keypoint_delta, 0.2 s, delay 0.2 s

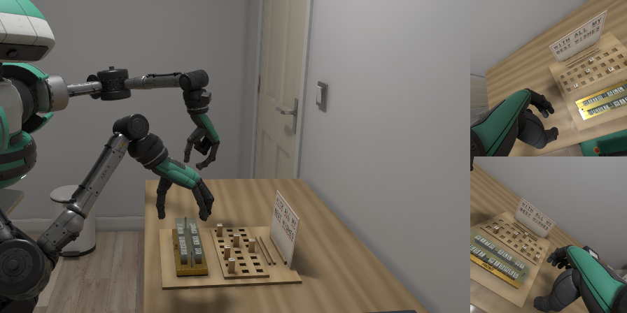R -97 404 1027, 0 100 5, 98 -1 18, 72, tips 15 3 125, 21 90 125, 4 90 126, -13 91 121, -28 92 108. L -97 378 1343, -44 88 -17, -83 -47 -30, 26, tips 15 -26 124, 24 -67 126, 6 -67 125, -10 -40 66, -21 -39 60. Base. Camera 579, 1 26 97, 100 -4 0

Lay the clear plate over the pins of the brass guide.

done
